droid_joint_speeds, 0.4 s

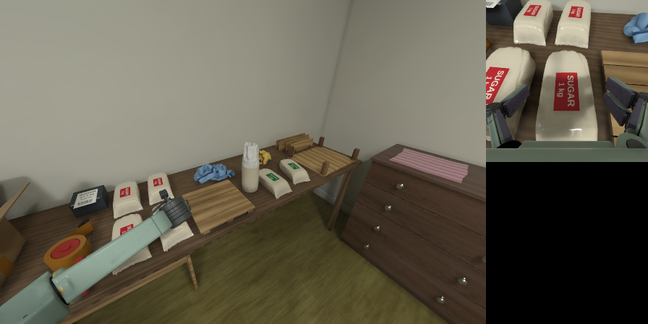R joints -62 87 92 121 142 78 -80, 822 65 77, 73 21 -65, 28 -96 0, 120. Torso joints 601. Base. Camera 240 -34 597, 81 -32 -48, -37 -93 0

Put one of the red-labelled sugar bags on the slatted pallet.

[0.04, -0.15, 0.18, -0.15, 0.22, -0.12, -0.03, 0.00, 0.000, 0.000, 0.000, 0.000]
